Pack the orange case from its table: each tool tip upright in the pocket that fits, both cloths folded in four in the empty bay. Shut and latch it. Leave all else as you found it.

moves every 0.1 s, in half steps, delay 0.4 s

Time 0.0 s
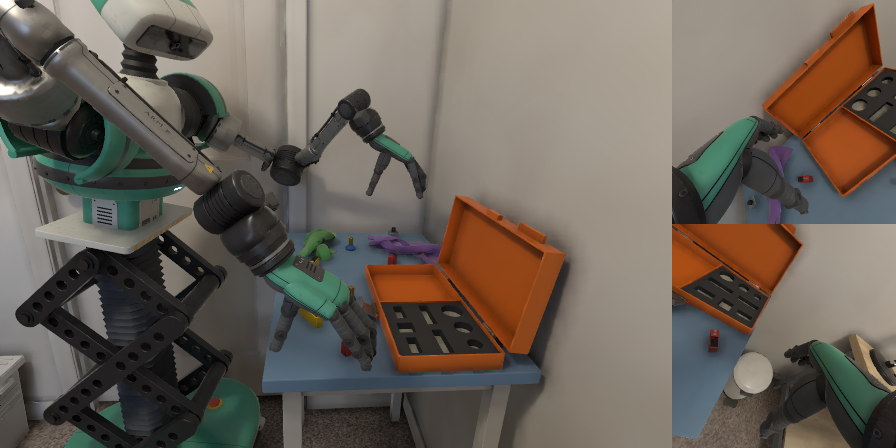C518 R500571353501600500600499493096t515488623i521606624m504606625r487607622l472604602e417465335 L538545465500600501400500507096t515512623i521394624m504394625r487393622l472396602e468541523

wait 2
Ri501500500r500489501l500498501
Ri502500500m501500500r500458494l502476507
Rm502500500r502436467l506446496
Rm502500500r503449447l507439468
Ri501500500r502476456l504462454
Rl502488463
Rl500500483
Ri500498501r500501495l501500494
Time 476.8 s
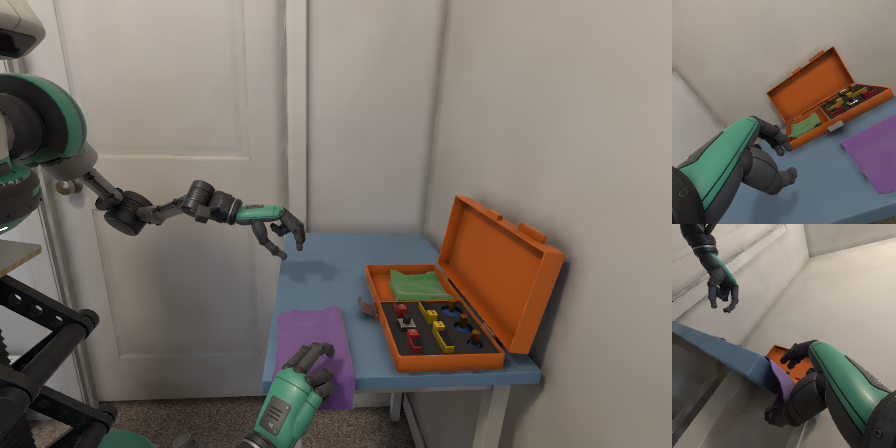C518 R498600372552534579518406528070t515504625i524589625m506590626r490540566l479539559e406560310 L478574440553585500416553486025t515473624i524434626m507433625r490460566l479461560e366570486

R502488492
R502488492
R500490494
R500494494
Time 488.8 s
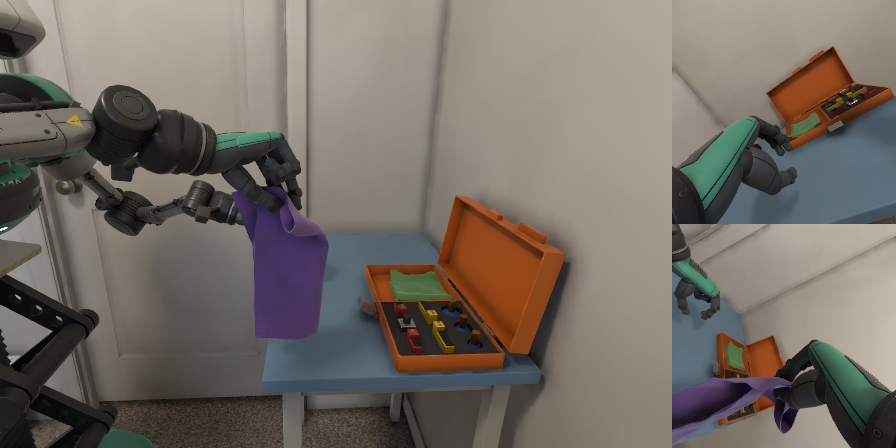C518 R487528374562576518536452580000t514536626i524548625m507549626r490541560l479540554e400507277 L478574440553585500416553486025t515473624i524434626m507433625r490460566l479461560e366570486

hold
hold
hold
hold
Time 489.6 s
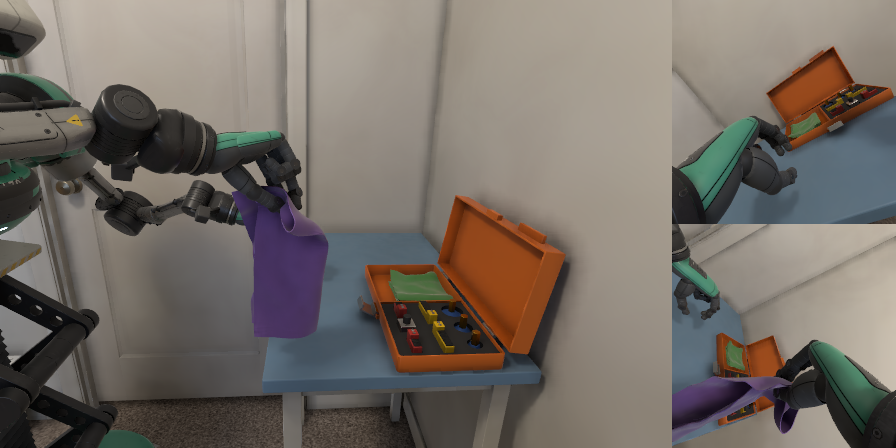C518 R487528374562576518536452580000t514536625i524548625m507549626r490541560l479540554e400507277 L478574440553585500416553486025t515473624i524434626m507433625r490460566l479461560e366570486

hold
hold
hold
hold
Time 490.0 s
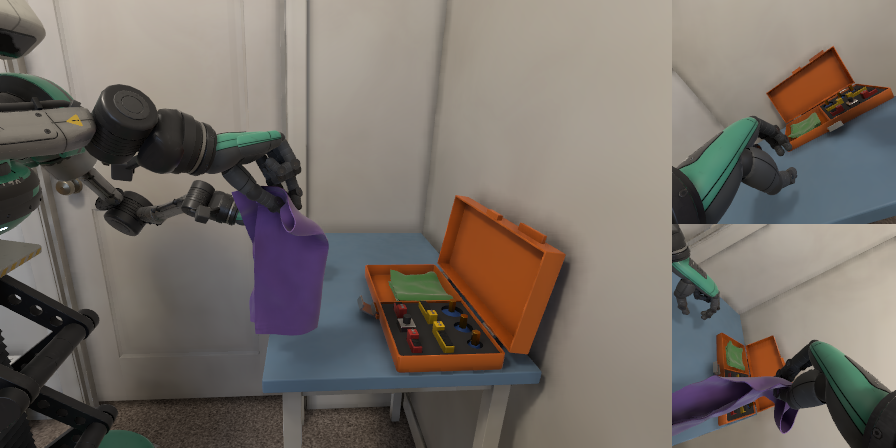C518 R487528374562576518536452580000t514536625i524548625m507549626r490541560l479540554e400507277 L478574440553585500416553486025t515473624i524434626m507433625r490460566l479461560e366570486

hold
B501500500
B505501502
B511502504
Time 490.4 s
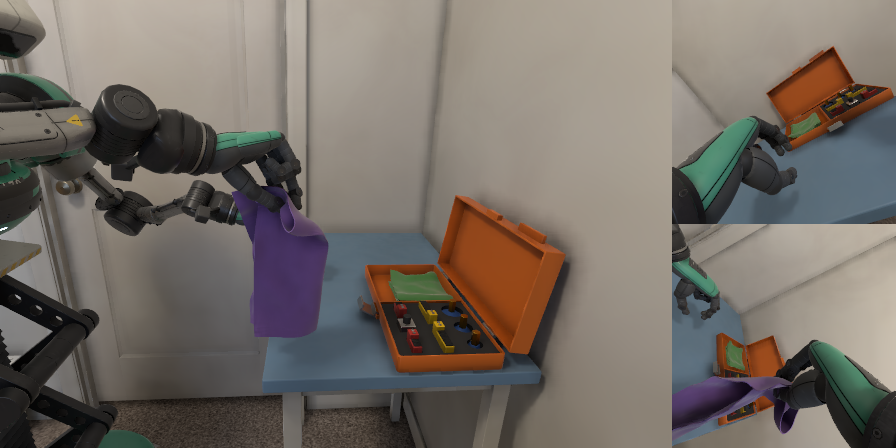C518 R487528374562576518536452580000t514536626i524548625m507549626r490541560l479540554e400507277 L478574440553585500416553486025t515473624i524434626m507433625r490460566l479461560e366570486

B517503507
L504504502500500500500 B521504509
B526505510
B530506512
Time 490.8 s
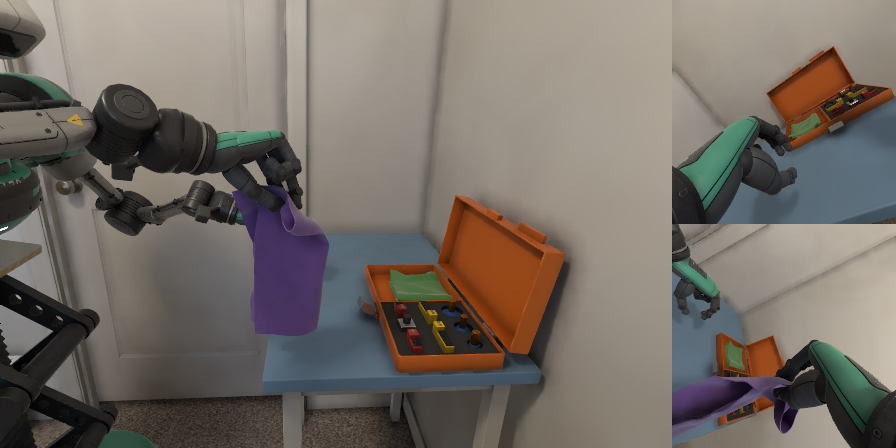C518 R487528374562576518535452580000t514536626i524548625m507549626r490541560l479540554e401507277 L479573440554584500416553486025t515473624i524434626m507433625r490460566l479461560e367570487

B533506513
B536506515
B539507516
B541508516
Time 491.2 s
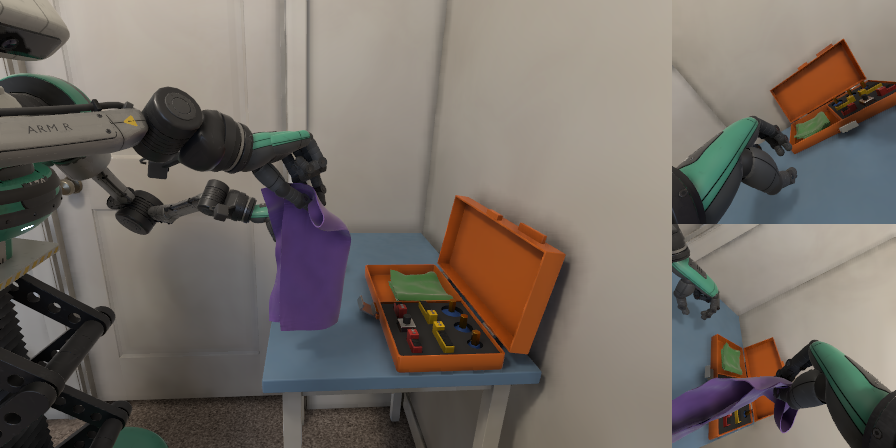C518 R496528381562576519534452581000t514536625i524548625m507549626r490541560l479540554e412507282 L486574447554584502417553484025t515473624i524434626m507433625r490460566l479461560e373570490

B541508516
B541508516
B540508516
B539507516
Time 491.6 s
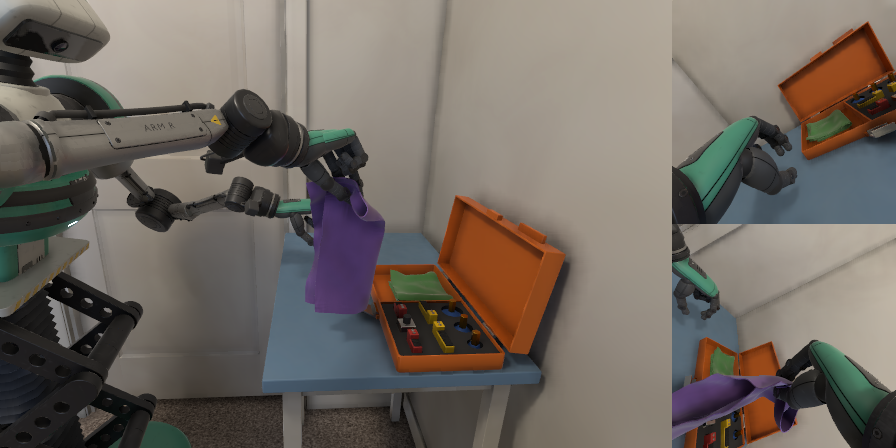C518 R511528393561576522530452583000t514536626i524548625m507549626r490541560l479540554e432507290 L498574458554584504418553480025t515473624i524434626m507433625r490460566l479461560e383570496

B536506515
B533506513
B530506511
B526505510
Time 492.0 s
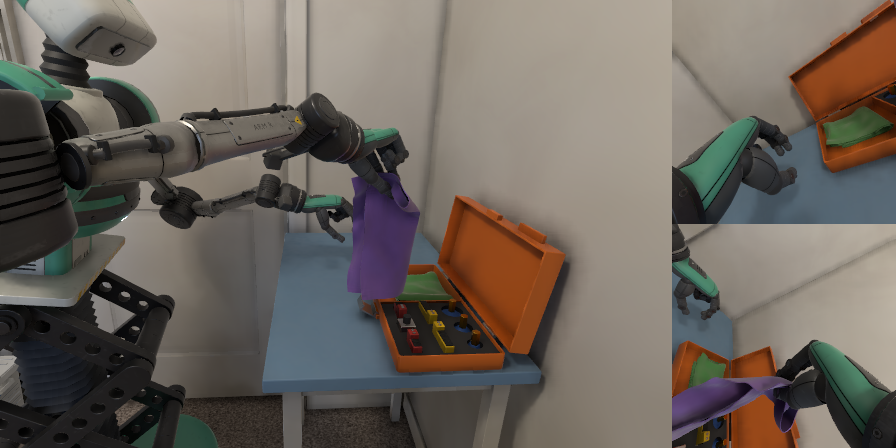C518 R528528407560576525526452584000t514536626i524548625m507549626r490541560l479540554e453507300 L512574472553584506419553476025t515473624i524434626m507433625r490460566l479461560e395570504

B521504509
B515503507
B510502504
hold
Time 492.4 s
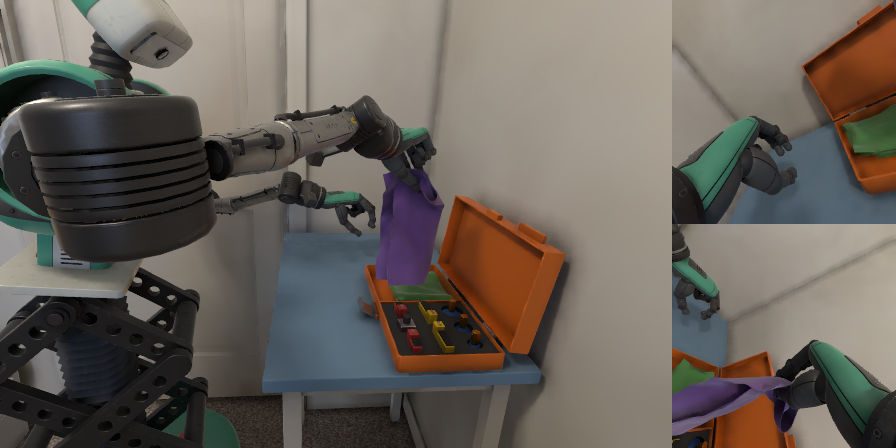C518 R542528419558576527523452585000t514536626i524548625m507549626r490541560l479540554e471507310 L523574483553584509420553473025t515473624i524434626m507433625r490460566l479461560e405570511

hold
hold
hold
hold
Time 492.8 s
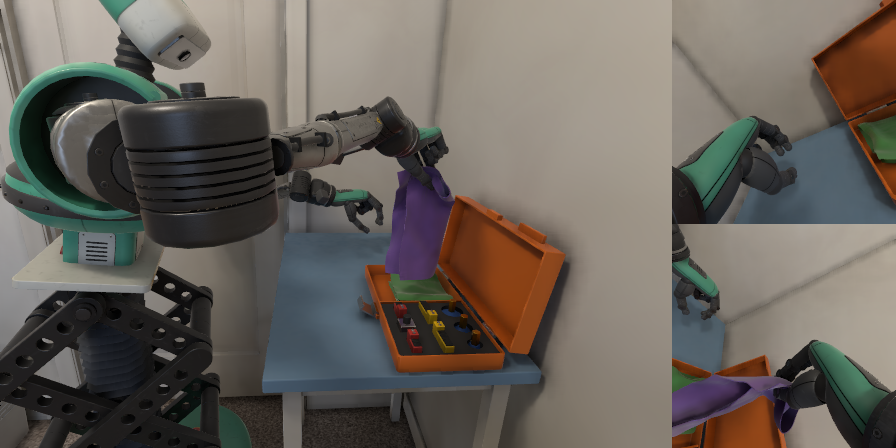C518 R548528426558577528521453585000t514536626i524548625m507549626r490541560l479540554e479507315 L528574489553584510420553471025t515473624i524434626m507433625r490460566l479461560e409570515

hold
hold
hold
hold
